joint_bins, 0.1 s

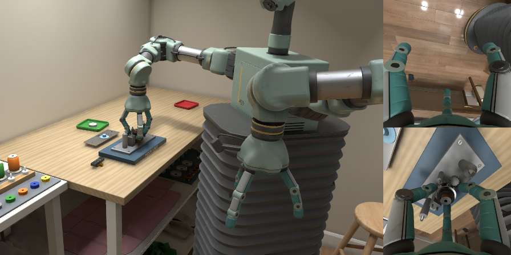R joints 96 54 -102 122 -121 98 67, 414 -247 70, 0 0 -100, -87 49 0, 50, tips 0 -33 147, 29 17 147, -29 16 147. L joints 15 112 -13 131 -100 93 -84, 280 428 175, 0 0 -100, 0 -100 0, 142, tips 0 82 147, 71 -41 147, -71 -41 147. Torso joints 303. Base. Camera 599 954 555, -29 -89 -35, -96 29 6

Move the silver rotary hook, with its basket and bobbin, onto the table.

128 128 128 128 128 128 130 44 128 127 128 127 127 128 129 127 128 128 128 128 128 128 128 128 255 128 128 128 128 128 128 128 128 128 128 128 128 128
